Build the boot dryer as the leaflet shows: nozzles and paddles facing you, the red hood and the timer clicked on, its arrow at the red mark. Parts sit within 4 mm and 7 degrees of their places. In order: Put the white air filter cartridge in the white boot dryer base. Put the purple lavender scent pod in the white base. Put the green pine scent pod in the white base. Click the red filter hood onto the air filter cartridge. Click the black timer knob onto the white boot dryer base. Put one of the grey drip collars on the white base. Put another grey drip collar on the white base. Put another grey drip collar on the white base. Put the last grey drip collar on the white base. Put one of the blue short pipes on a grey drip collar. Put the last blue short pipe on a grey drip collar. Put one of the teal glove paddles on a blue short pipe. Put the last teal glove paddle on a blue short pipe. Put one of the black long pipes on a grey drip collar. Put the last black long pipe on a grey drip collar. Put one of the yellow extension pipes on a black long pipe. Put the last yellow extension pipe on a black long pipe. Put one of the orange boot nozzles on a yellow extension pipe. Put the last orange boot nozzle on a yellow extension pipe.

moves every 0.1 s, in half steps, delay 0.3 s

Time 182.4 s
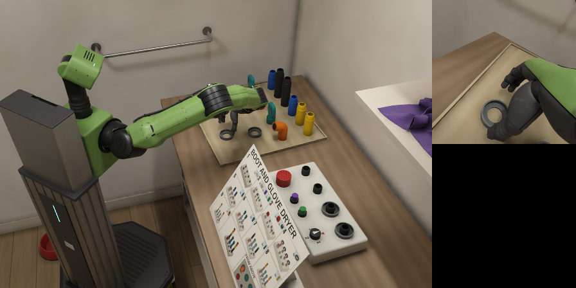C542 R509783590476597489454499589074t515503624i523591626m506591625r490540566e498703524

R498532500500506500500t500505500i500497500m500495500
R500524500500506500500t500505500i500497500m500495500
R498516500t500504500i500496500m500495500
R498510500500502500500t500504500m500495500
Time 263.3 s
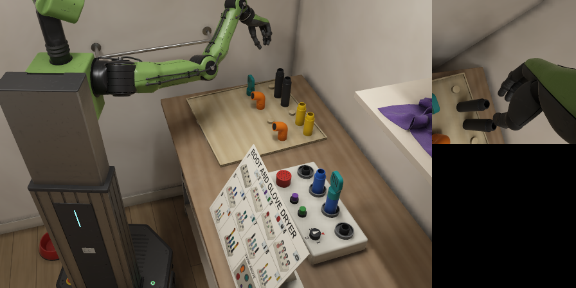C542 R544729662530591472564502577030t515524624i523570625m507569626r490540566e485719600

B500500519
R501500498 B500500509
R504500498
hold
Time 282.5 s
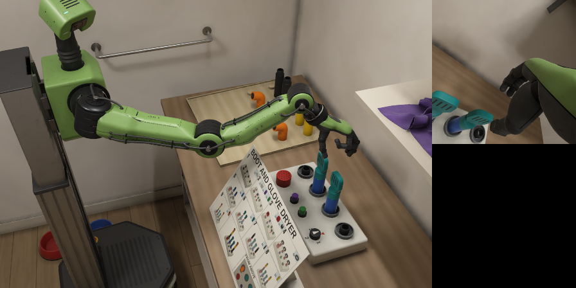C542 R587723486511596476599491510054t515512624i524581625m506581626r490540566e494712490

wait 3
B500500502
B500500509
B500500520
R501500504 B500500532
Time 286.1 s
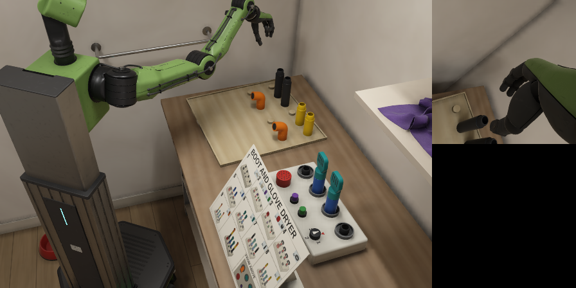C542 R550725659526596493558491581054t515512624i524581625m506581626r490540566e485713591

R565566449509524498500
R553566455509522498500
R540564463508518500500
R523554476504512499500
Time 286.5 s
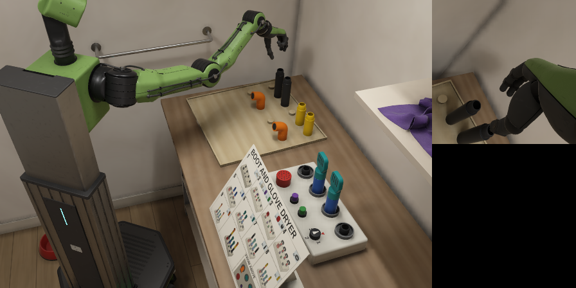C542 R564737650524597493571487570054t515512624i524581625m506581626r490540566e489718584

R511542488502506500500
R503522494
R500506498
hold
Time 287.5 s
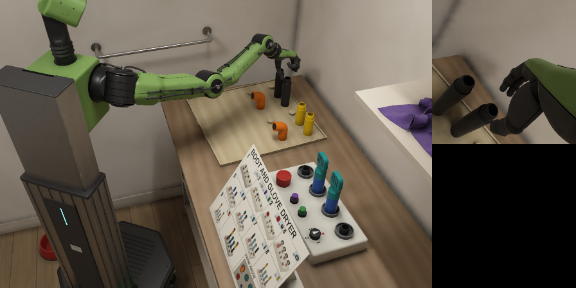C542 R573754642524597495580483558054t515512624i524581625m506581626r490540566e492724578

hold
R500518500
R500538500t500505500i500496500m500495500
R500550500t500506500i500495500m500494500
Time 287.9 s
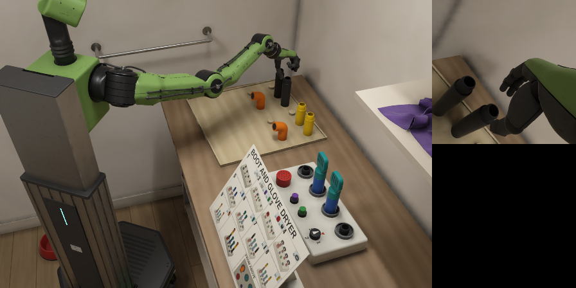C542 R573754642524597496580483558054t515512624i524581625m506581626r490540566e492724578

R500548500i500495500m500494500
R500540500500498498500t500504500i500495500m500494500
R500528500t500504500i500495500m500494500
R498514500t500504500i500496500m500494500
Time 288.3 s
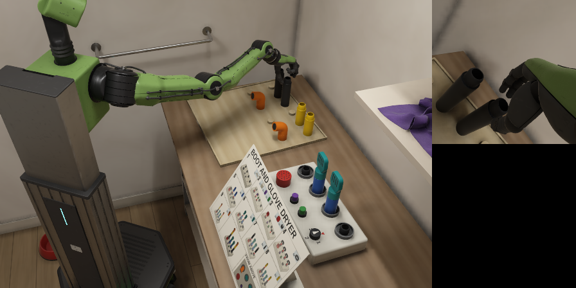C542 R573762642524597496580483558045t515517624i524577625m506576626r490540566e491726578

Rt500504500i500496500m500494500
Rt500499500i500496500m500499499
Ri500496500
R500500500i500496500
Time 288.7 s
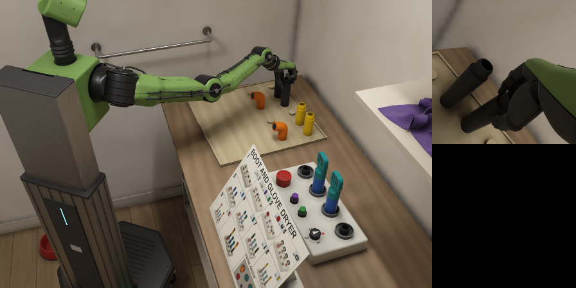C542 R573767642524597496579482559035t515520625i524572625m506569626r490540566e490728577

Rt500501500i500498500
R500496500t501515497i499495498m500494498r500500498
R504470501t502523495i499492498m500491497r500500497
R510438500503502496500t502523494i499491497m500491497r500500497
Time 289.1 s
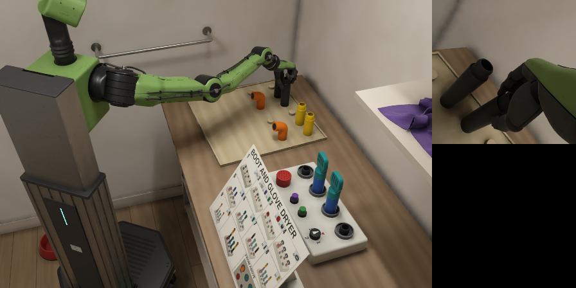C542 R573767642524597496579482559035t515519625i524568625m506569625r490540566e490728577

R524416492507504493500t502525493i498488497m500489496r500500497
R536408484510506492500t503528491i498486496m500486495r500500497
R541406479510508492500t503532489i498484495m500485494r500500497
R539412475509508494500t504536487i498482494m499483493r500500497
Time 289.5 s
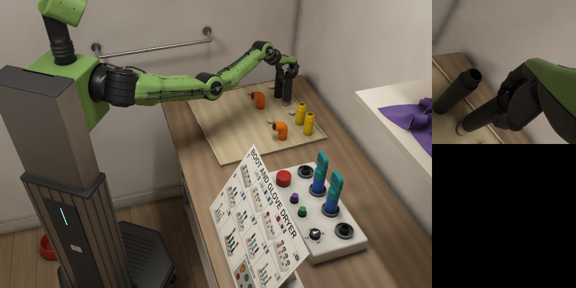C542 R575758642526597497579480558030t515523624i524568625m506568625r490540563e491726577

R534426474507506497500t504539484i497480493m499481492r500501497
R523446476502506500500r500501497
R511470484
Rr500501498
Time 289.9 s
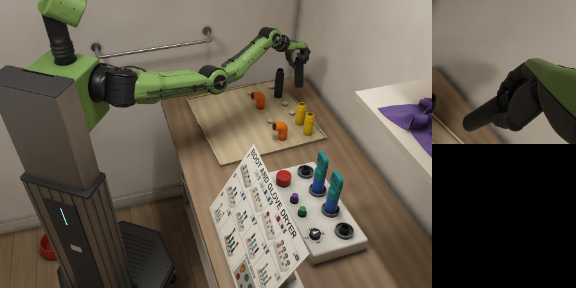C542 R584739637531595503581472552029t515523624i525567625m506567624r490541559e495718576

hold
hold
hold
B500500493
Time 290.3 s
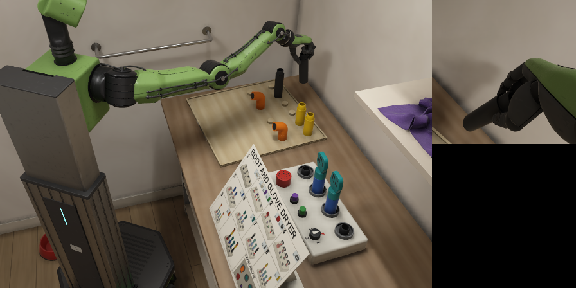C542 R586733635530595503582472550029t515524624i524567625m506567624r490542556e497713576

B500500481
B500500467
R503498496 B500500454
R503498496t504535486i497481494m500483493r500501500 B500500444
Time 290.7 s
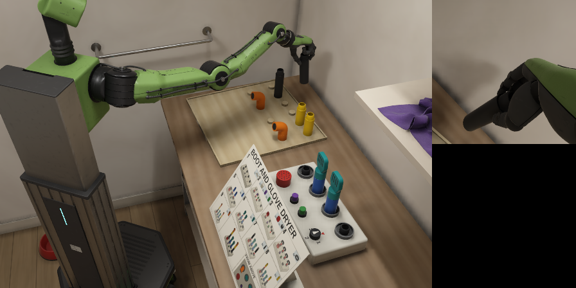C542 R587733632531595502583472549029t515524624i524567625m506567624r490542556e497713575

R500498496t503528491i497485496m500486495 B500500436
R500498498t503527491m500487495 B500500430
B500500427
Ri498485495 B500500426
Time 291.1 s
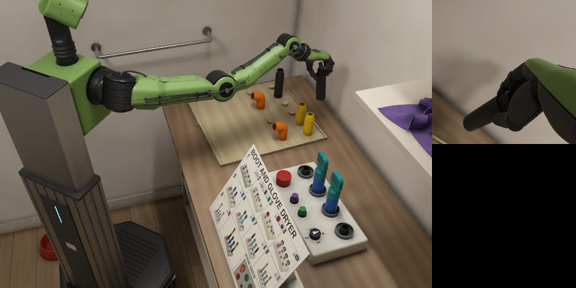C542 R600733600531595497589472536029t515523624i524567625m506568624r490543556e502713559

B500500429
B500500433
B500500440
B500500449
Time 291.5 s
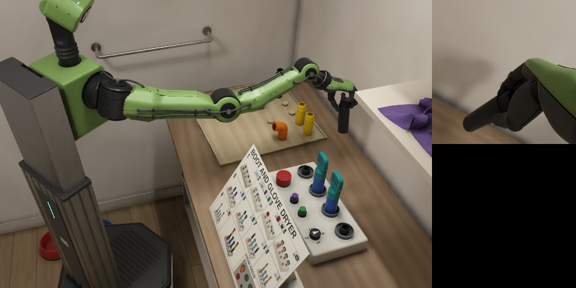C542 R610733549529595491595472515029t515523624i524568625m506568625r490543556e505713531

B500500460
R498500505 B500500473
B500500486
R499500507
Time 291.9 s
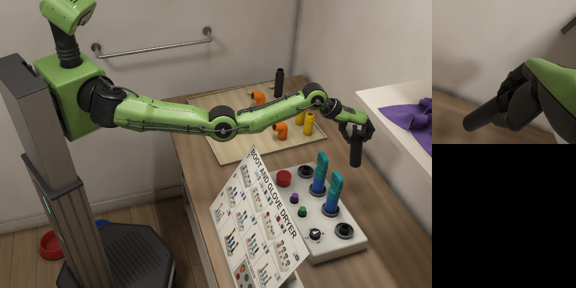C542 R610733509527595486596472499029t515523624i524567625m506568625r490543556e503713508

hold
hold
R499498498
hold
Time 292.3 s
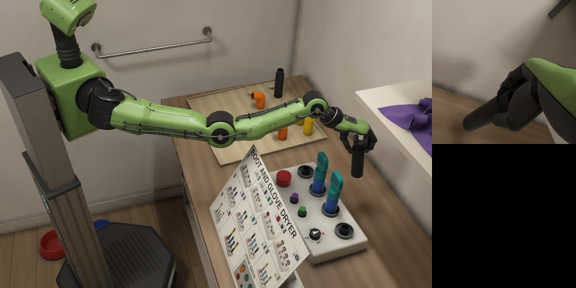C542 R609733501527595485596472495029t515523624i524567625m506568625r490543556e502713502

hold
R501500497
R508502477498502494500
R514504452495504489500
R517510428494506485500
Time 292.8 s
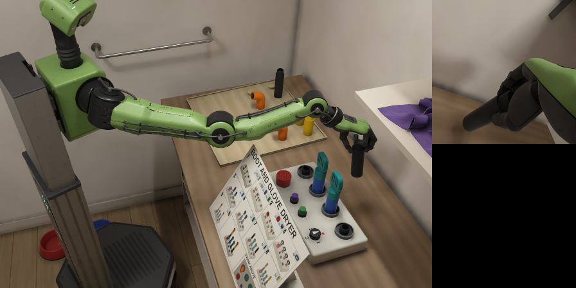C542 R609733501527595485596472495029t515523624i524567625m506568625r490543556e502713502

R516514415494508485500
R506518406495512489500
R493520407496514495500
R478518418501518506500
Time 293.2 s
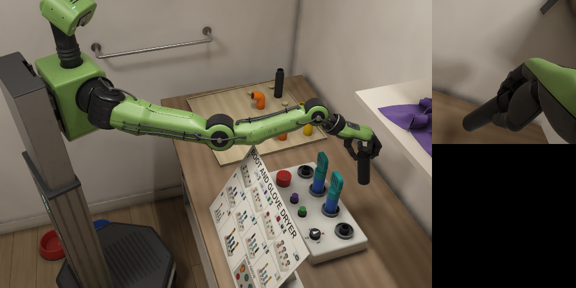C542 R611734491533593481594466494029t515523624i524567625m506568625r490543556e501714498

R466514430505520517500
R457508445509522522500t502529490i497484495m500486494
R454504459509522522500t502531490m500485494
R457504471509520520500t503535487i497482494m499483493
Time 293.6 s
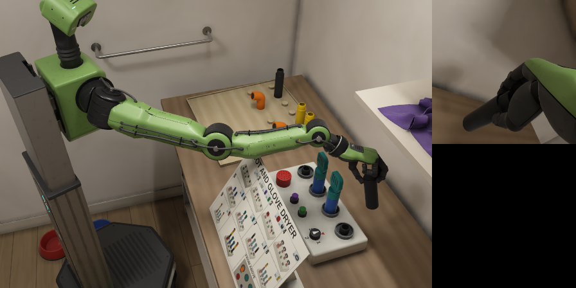C542 R610739471533591476592463485029t515523624i524567625m506568625r490543556e500715489

R462510477508518518500t504539484i497480493m499481492
R474520485506514513500t504536487i498481494m500483493
R486526493503508507500t502528491i498485495m500487495
R493518499t502527491
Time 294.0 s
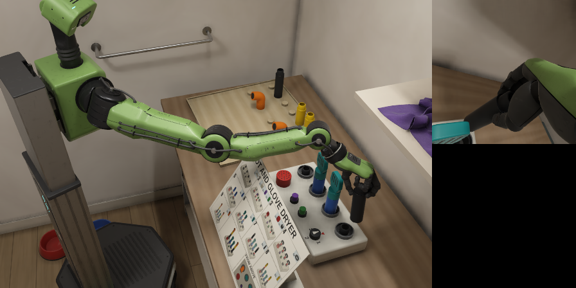C542 R601741461514597479592479468029t515523624i524567625m506567624r490543556e499713485

hold
Ri498486496
hold
R500500500
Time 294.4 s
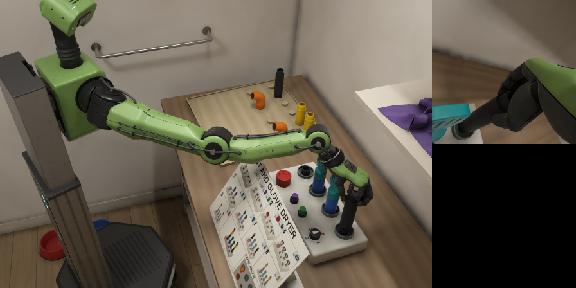C542 R597745459506598481591487461029t515523624i524567625m505567624r490543556e499713484

R502506499
R503510501
R501512502
R500512500
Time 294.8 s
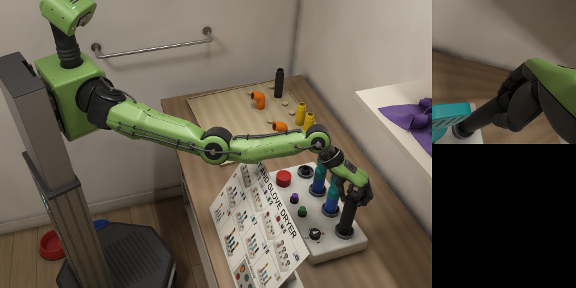C542 R597746459506598481591487461029t515523624i523567625m505567624r490543556e499713484

R500512500
R500512500502502499500
R500516500
R498520501
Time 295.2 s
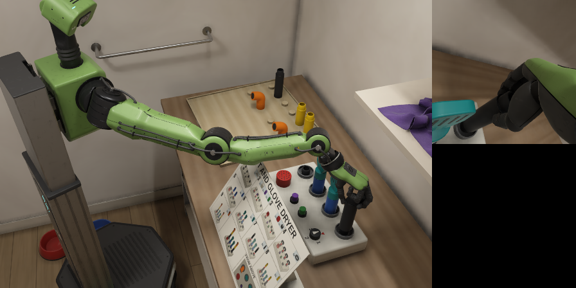C542 R597748459506598481591487461029t515523624i523567625m505567624r490543556e498714484

R498530501t503531489i498484494m500485494
R500536500t504535487i498482494m500483493
R502542499t505539485i498480493m500482492
R502548499i497480493
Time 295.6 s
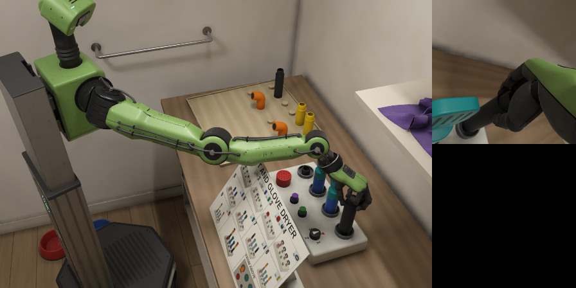C542 R597750459507598482591486460029t514523624i523567625m505567624r490543556e498715485

R502550499t506538485m500481492
R500548500
R499540498t507539484i497482494m500482492
R499534498500500504500
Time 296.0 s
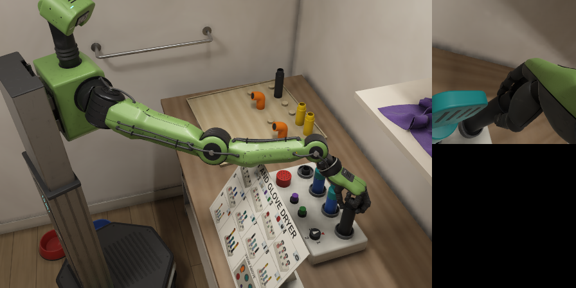C542 R597754459508598482591485460028t512524624i524567625m505568624r490543556e498716485

R501514497
R501496497
R501494497
hold
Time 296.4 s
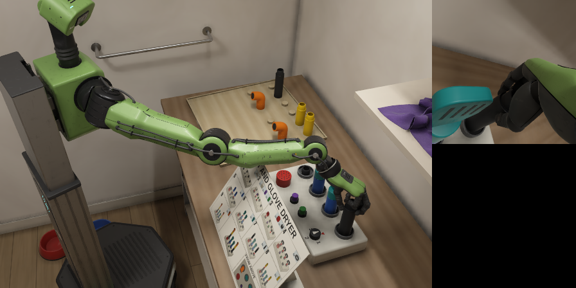C542 R597755460508598482591485460028t511525623i524568625m504569624r490543556e498716485

hold
hold
Rt505529490i498485496m501485495
Rt501510498i499495499m501495499
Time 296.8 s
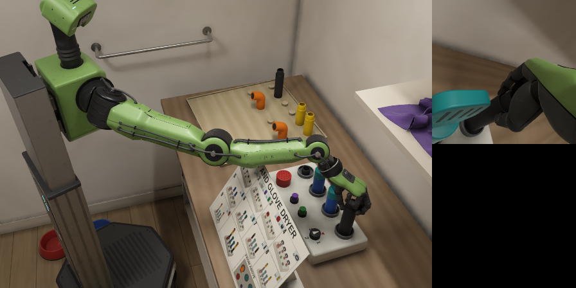C542 R597755459506598482591487460028t512525623i524568625m504569624r490543556e498716485

Rt500499500i500501500m500501500
Rt500498500i500502500m500502500
Rt500498500i500503500m499503500
Rt500497500i500504500m499504500
Rt501491500i500509500m501508500r500498504
Rt502493500i500506500m502506500r500499505
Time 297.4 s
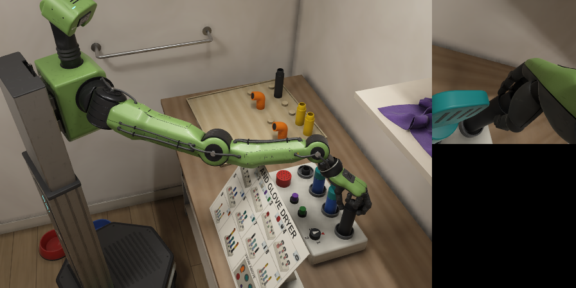C542 R597754459506598482591487460034t512522624i524570625m504571625r490543556e498716485

Ri500504500r500499505
Rt502500501m501501500r500499505
R498496501r500499505
R499478503m501500500r500499504
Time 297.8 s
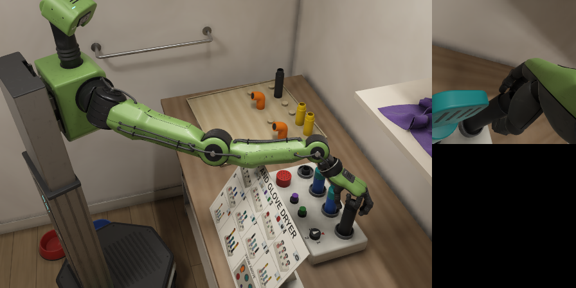C542 R597754459506598482591487460048t514514624i524578625m505578625r490542560e498716485

R499456503500498500500
R500440504498494501500
R501436506496492500500t500497500i500503500m500503500
R504446515491486499500
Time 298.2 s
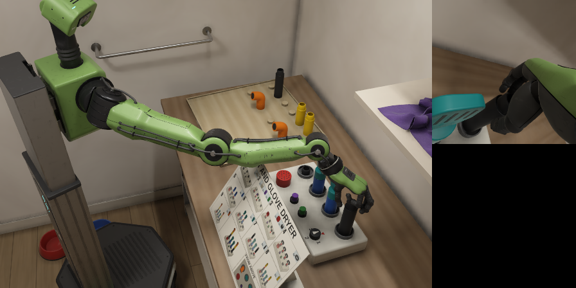C542 R597751459506598482591487460049t515515625i524578625m506579625r490540566e498715485

R507458527487478499500
R513464540484474498500
R514468548483474496500
R514474553483474496500
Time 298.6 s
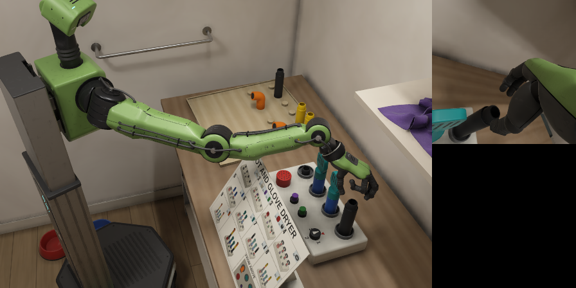C542 R598739462508597477594485469053t515513625i524581625m506581625r490540566e499712485

R514480553485476496500
R513484545489480494500
R511488537491486495500
R507494521497492497500
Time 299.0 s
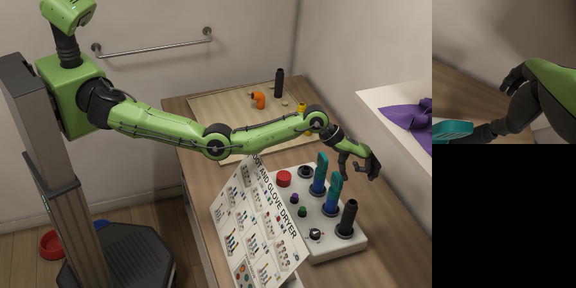C542 R601732472516593468598480491054t515512625i524581625m506581625r490540566e500714488

hold
hold
hold
hold
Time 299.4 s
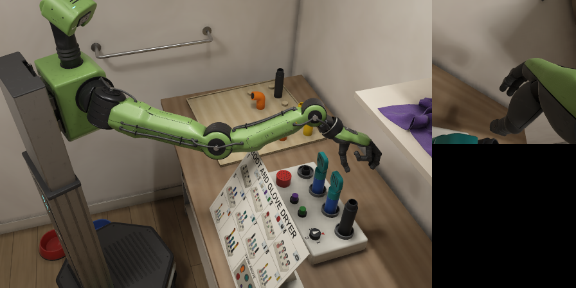C542 R603730478522591464597477501054t515512625i524581625m506581625r490540566e500715491

hold
B500500506
B500500517
R499498503 B500500531
R500498506 B500500543
R500500506 B500500553
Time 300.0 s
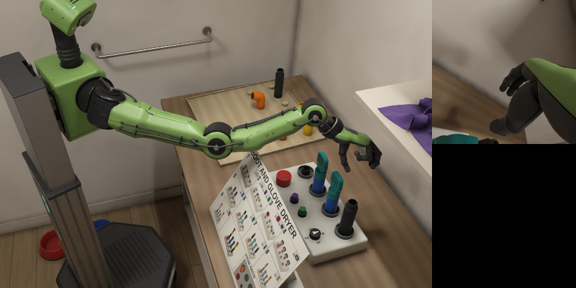C542 R603730479522591465597477501054t515512625i524581625m506581625r490540566e500715492

R499500504 B500500560
B500500567
R499498502 B500500572
R498500502498498500500 B500500575
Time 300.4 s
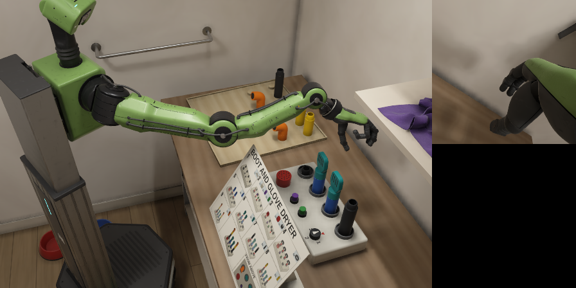C542 R608730507526591468596477513054t515512625i524581625m506581625r490540566e504715507

R498500502 B500500575
R498498502500500500500 B500500574
R498498500 B500500571
B500500566
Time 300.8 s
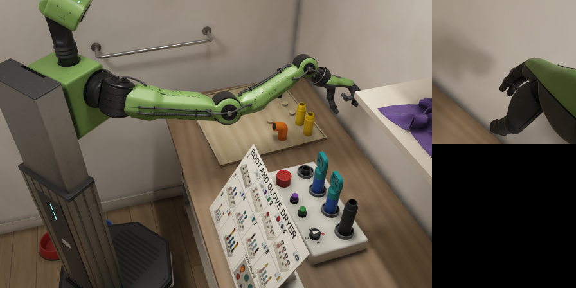C542 R608730557532591474591477534054t515512625i524581625m506581625r490540566e506715534

R500500498 B500500558
B500500549
B500500539
R500498498 B500500527
